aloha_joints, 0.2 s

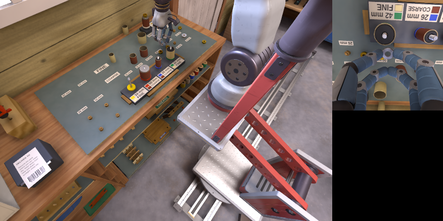R joints 6 17 128 0 34 -99, 692 -44 943, 0 0 -100, -6 100 0, 16, tips 19 -15 147, 18 17 147, -18 6 143, -18 -6 143. Torso joints 408. Base. Camera 228 465 1444, 32 -38 -87, -75 -66 1
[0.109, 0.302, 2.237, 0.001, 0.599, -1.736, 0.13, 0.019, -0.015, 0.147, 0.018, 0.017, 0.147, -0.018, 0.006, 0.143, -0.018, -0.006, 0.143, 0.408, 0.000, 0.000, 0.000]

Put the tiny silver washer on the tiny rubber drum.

[0.002, 0.255, 2.274, 0.005, 0.614, -1.597, 0.01, 0.019, 0.001, 0.140, 0.018, -0.005, 0.137, -0.018, -0.005, 0.138, -0.018, 0.005, 0.138, 0.408, 0.000, 0.000, 0.000]
